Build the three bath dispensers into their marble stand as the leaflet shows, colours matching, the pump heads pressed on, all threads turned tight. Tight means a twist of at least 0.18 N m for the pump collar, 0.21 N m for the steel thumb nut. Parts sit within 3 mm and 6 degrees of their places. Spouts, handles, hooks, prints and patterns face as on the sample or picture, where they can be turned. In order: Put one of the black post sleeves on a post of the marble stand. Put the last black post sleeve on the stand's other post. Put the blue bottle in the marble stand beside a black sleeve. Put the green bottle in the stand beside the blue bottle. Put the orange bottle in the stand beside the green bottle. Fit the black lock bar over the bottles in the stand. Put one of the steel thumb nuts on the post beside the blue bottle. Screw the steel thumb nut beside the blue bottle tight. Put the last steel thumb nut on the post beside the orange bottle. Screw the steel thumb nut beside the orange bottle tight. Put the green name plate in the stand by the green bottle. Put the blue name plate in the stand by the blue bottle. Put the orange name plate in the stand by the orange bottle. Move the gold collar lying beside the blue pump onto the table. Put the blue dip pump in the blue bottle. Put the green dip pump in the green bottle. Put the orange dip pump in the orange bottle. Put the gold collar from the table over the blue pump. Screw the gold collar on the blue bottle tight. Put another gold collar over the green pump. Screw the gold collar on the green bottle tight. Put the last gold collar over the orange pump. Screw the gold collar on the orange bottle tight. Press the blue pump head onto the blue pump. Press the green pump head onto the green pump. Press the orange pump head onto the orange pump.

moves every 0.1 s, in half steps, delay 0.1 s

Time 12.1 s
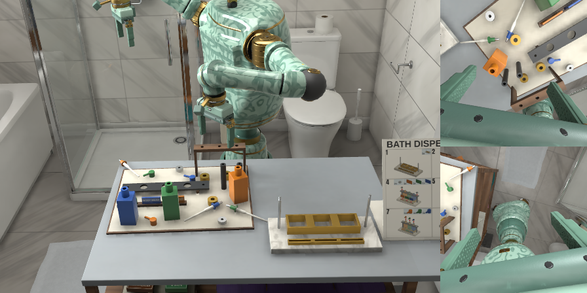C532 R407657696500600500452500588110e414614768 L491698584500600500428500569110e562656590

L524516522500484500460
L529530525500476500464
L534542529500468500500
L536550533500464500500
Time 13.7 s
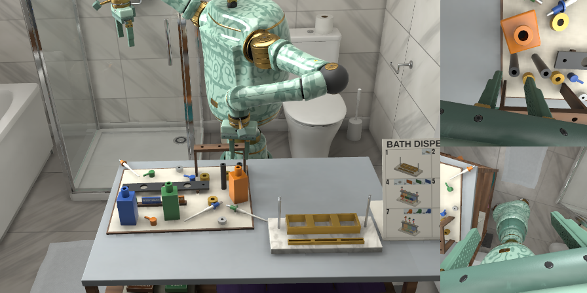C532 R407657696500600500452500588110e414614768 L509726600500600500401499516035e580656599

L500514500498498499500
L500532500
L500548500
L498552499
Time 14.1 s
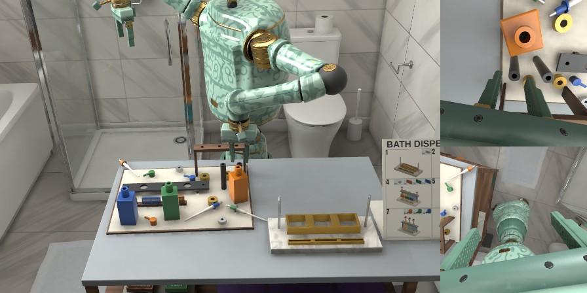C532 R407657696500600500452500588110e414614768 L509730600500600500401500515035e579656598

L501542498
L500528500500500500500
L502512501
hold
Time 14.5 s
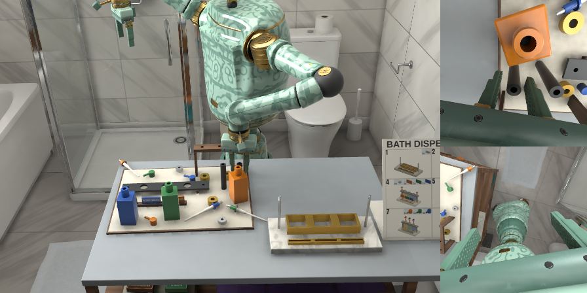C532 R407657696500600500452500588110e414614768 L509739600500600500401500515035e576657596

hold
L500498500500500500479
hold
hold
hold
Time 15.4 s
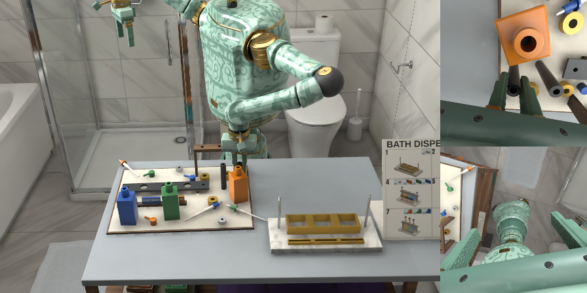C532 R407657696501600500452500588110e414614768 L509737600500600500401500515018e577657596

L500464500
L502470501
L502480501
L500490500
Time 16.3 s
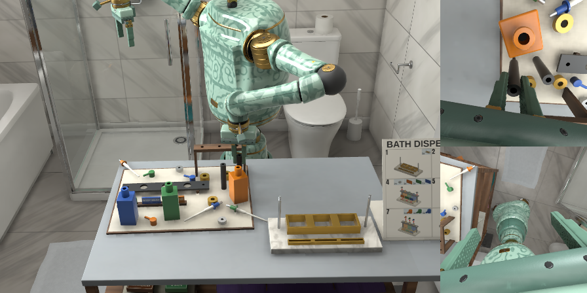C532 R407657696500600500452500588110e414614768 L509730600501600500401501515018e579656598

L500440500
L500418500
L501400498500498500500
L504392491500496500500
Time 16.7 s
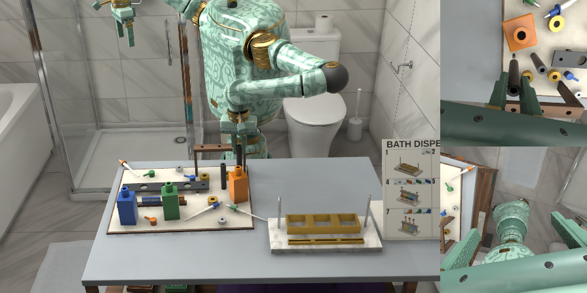C532 R407657696500600500452500588110e414614768 L509718600500600500401500515018e581655599

L514398473501494498500e505500503
L525408451501490498500
L537434428500490500500
L545460412500490500500
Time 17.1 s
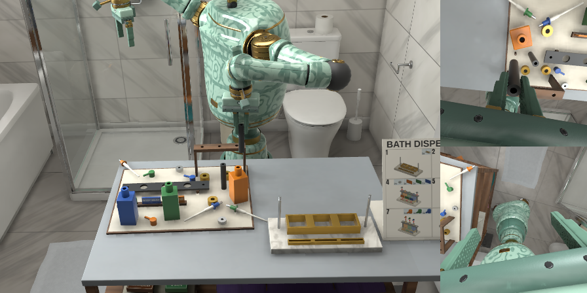C532 R407657696501600500452500588110e414614768 L511697594500600500401500510018e583654601

L551484401500490500500
L551500397498490499500
L553506395498490499500e502500501
L554508396498488499500
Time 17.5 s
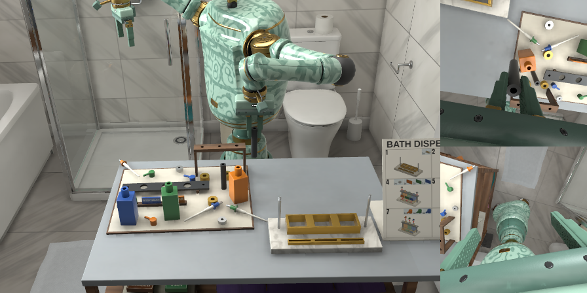C532 R407657696500600500452500588110e414614768 L521692574500600501400500503018e586651604

L553510398498488499500
L550512403497490498500
L542514417497494498500
L534518436498494499500
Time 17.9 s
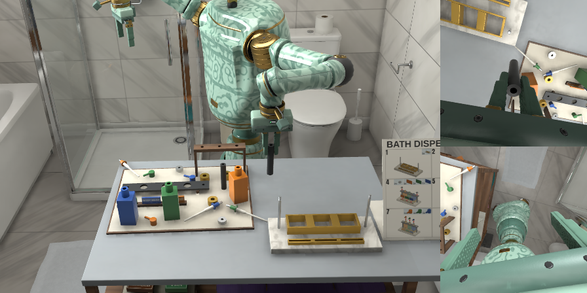C532 R407657696500600500452500588110e414614768 L531694553500600501400500495018e584651602

L522520459
L513518478
L506510492
hold
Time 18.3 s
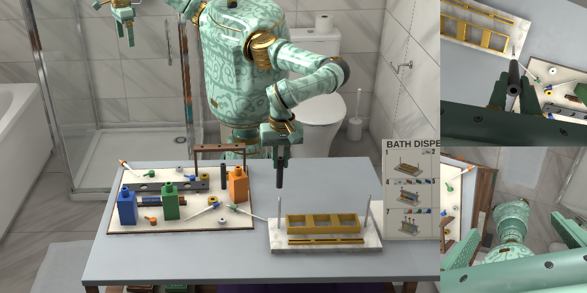C532 R407657696500600500452500588110e414614768 L536697544500600501400500493018e581652600

hold
hold
L501504498
L500510500
L500512500499500502500
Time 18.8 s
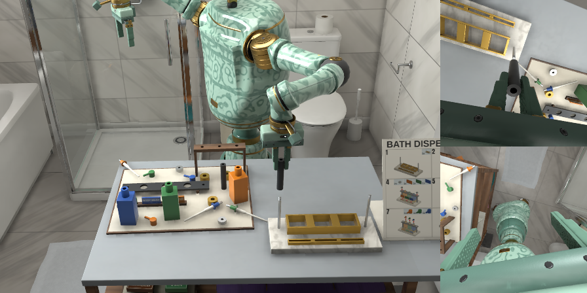C532 R407657696500600500452500588110e414614768 L536698543500600500400500493018e581652600

L502510501
L502510501
L500510500498498499500
L500510500
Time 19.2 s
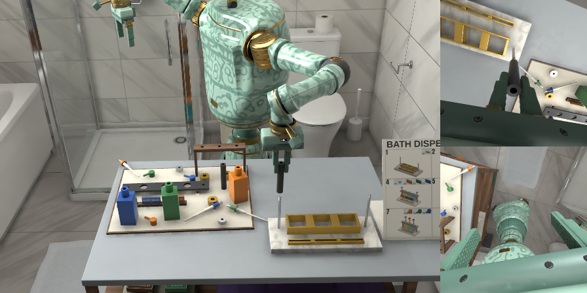C532 R407657696500600500452500588110e414614768 L537701543500600500400500493018e581652600

L500510500
L500510500
L500510500
L500508500
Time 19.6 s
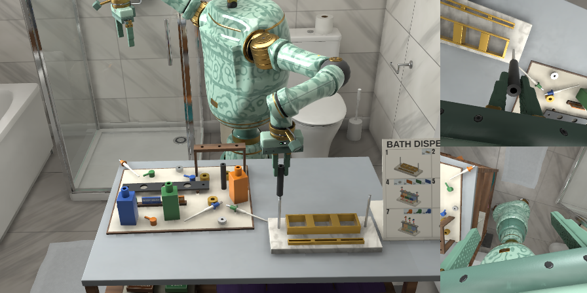C532 R407657696500600500452500588110e414614768 L536703543500600499400500492018e581652600

L502506501
L502506501
L502506501
L500506500
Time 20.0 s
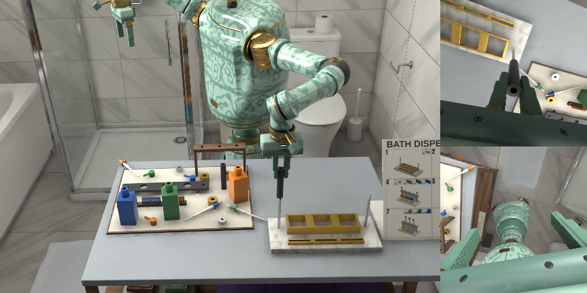C532 R407657696500600500452500588110e414614768 L536705543500600499400500492018e582652600

L500506500
hold
hold
hold
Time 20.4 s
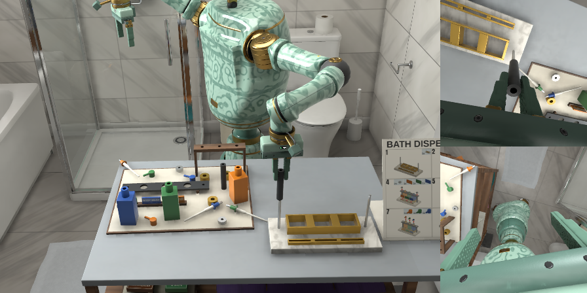C532 R407657696500600500452500588110e414614768 L536707543500600499400500492018e582653600

hold
hold
L500498503
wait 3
L500514500
L500530500
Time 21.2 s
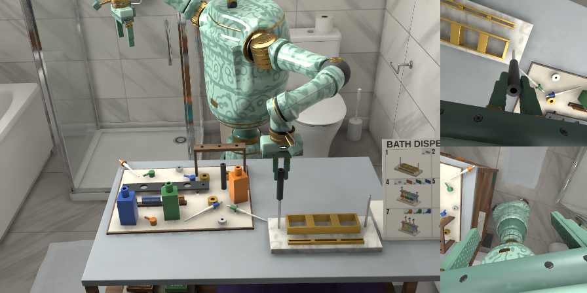C532 R407657696500600500452500588110e414614768 L536706543500600499400500492018e582652600

L502552501e503512502
L502570501e502514501
L500578500e497514498
L500578500
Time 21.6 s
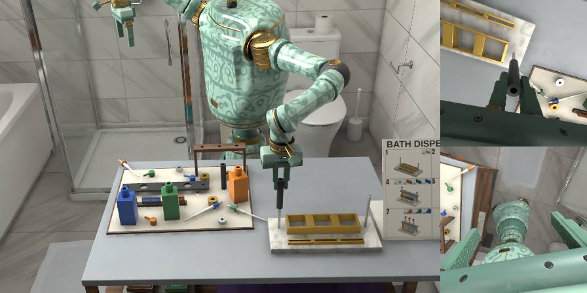C532 R407657696500600500452500588110e414614768 L537717543500600499400500492018e582654600

L499568502
L500552503
L500536503
L500524503499500502510
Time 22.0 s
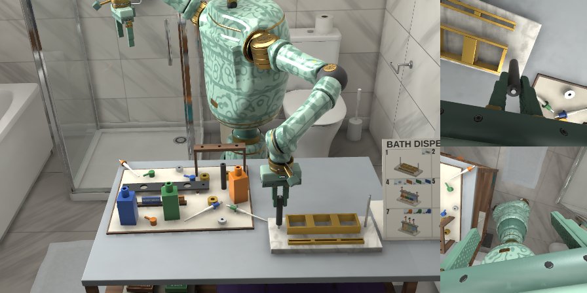C532 R407657696500600500452500588110e414614768 L536732543500600499400500492018e579656598

hold
hold
L500498500
hold
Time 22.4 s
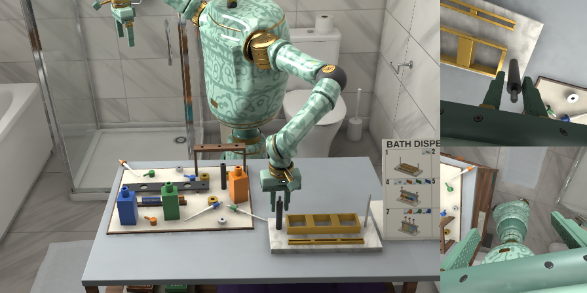C532 R407657696500600500452500588110e414614768 L536735543500600499400500492028e579657598

hold
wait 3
L502498501
L500486500
L500470500
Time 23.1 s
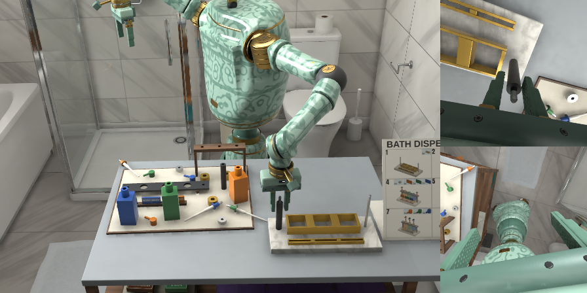C532 R407657696500600500452500588110e414614768 L536735543500600499400500492028e579657598

L500450500
L499438502
L494438508500502500500
L487450518500504500507
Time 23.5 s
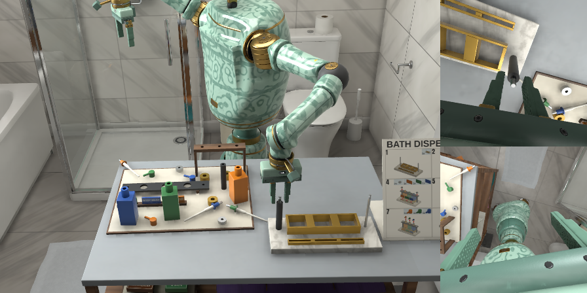C532 R407657696500600500452500588110e414614768 L536725543500600499400500492028e581655599

L473466537501510498500
L458478559501516498500e510502507
L445488574500520500500
L439494582502520501500
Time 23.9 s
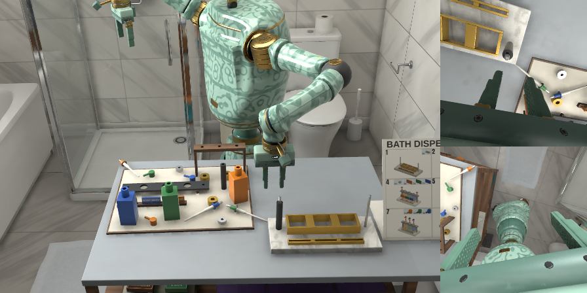C532 R407657696500600500452500588110e414614768 L531718551500600499400500499035e583654601

L437498585503522500500
L436498587503522500500
L436498587503522500500
L436498587502522501500
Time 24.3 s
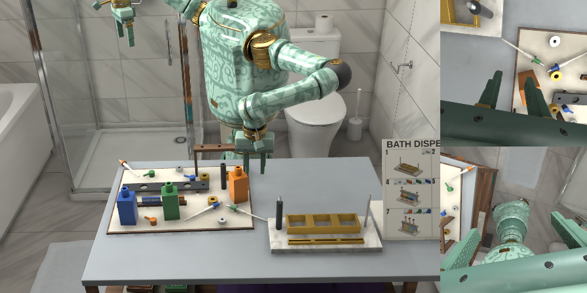C532 R407657696500600500452500588110e414614768 L518717568501600499401501515035e582654601

L436500587502522501500
L439504586503522500500
L440512580503522500500
L446520572502520501500
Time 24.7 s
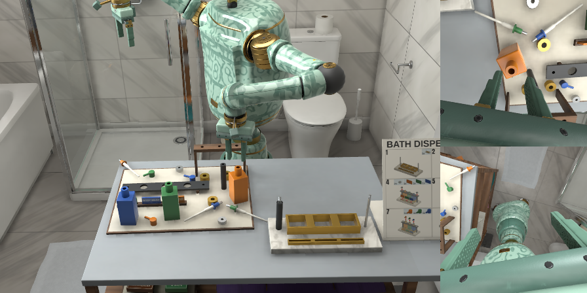C532 R407657696500600500452500588110e414614768 L505717586501600499405501530035e576655596

L459532557502514501500
L475536539502508501500
L488532521
L495522507
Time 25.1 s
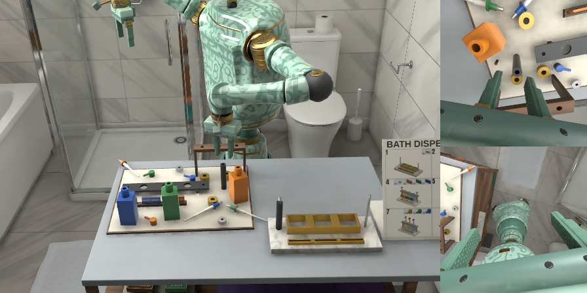C532 R407657696500600500452500588110e414614768 L496723599501600500409501541035e567659592

L499510502
hold
hold
hold
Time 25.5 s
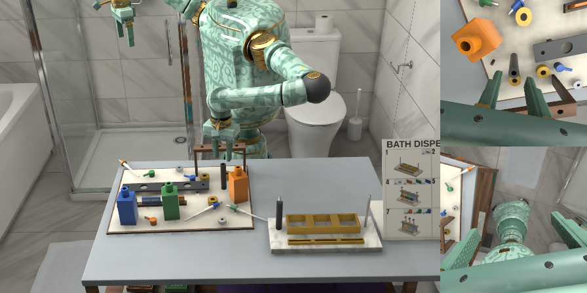C532 R407657696500600500452500588110e414614768 L495726600500600500409500541035e566659591

L500514500
L500532500
L502546501500498500500
L502552501
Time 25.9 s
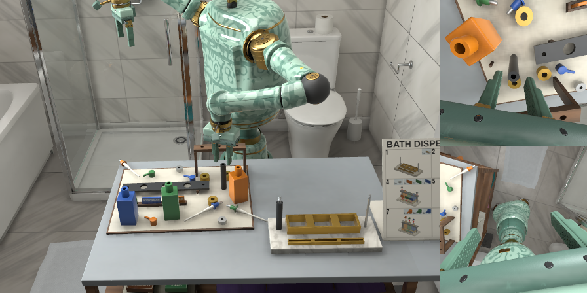C532 R407657696500600500452500588110e414614768 L495730600500600500409500541035e565660591

L502542501
L500528500
L502514501
hold
